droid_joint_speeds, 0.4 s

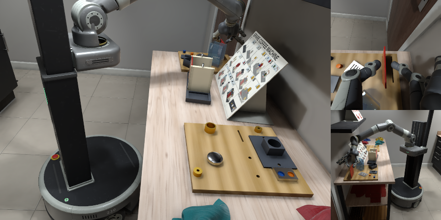R joints -3 58 -24 62 51 69 -32, 873 27 932, 42 51 -75, 83 -55 8, 27, tips 0 -26 175, 30 124 157, 0 25 178, -30 123 158. Torso joints 717. Base. Camera -188 -994 1329, 46 69 -55, 86 -51 8

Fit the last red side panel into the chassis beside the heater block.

[-0.02, 0.05, -0.05, 0.00, 0.08, 0.00, -0.05, 0.90, 0.000, 0.009, -0.001, 0.000, 0.000, 0.000, 0.000, -0.011, 0.000, 0.000, 0.000, 0.000, 0.000, 0.000, 0.000, 0.000]
